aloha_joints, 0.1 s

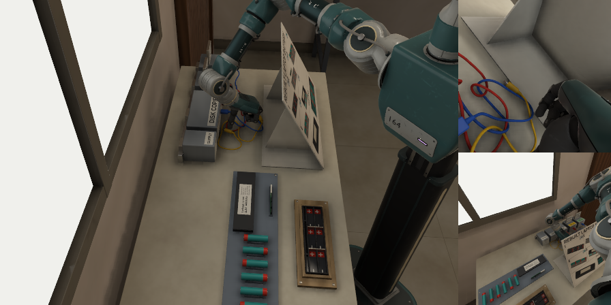R joints 44 96 -88 101 -82 83 17, 172 -488 53, -3 -1 -100, -96 27 3, 46, tips 15 -6 125, 17 67 107, 6 43 74, -10 40 66, -21 39 59. Torso joints 740. Base. Camera 826 384 1012, -39 -58 -71, -83 56 1
[0.769, 1.668, -1.540, 1.758, -1.423, 1.442, 0.296, 0.48, 0.015, -0.006, 0.125, 0.017, 0.067, 0.107, 0.006, 0.043, 0.074, -0.010, 0.040, 0.066, -0.021, 0.039, 0.059, 0.740, 0.000, 0.000, 0.000]

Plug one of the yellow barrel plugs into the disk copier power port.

[0.753, 1.679, -1.562, 1.752, -1.272, 1.332, 0.435, 0.42, 0.015, 0.000, 0.125, 0.018, 0.063, 0.108, 0.006, 0.044, 0.074, -0.010, 0.040, 0.067, -0.021, 0.039, 0.059, 0.740, 0.000, 0.000, -0.001]
